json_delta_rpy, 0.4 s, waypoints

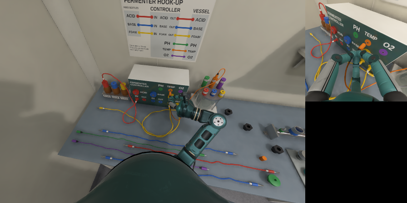R 507 -110 194, 81 44 -38, 31 -88 -37, 0, tips 0 -7 153, 6 3 154, -6 4 153. Base. Camera 105 -1 695, 61 -1 -79, -1 -100 0

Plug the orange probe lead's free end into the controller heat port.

{"arm": {"position": {"x": -0.6, "y": -0.1, "z": 0.6}, "rotation": {"roll": 0.1, "pitch": -0.2, "yaw": 0.1}, "grip": 0.01, "thumb": {"thumb_x": 0.0, "thumb_y": 12.1, "thumb_z": -5.9}, "index": {"index_x": -15.3, "index_y": -9.2, "index_z": -10.1}, "middle": {"middle_x": 14.3, "middle_y": -8.2, "middle_z": -9.1}}}
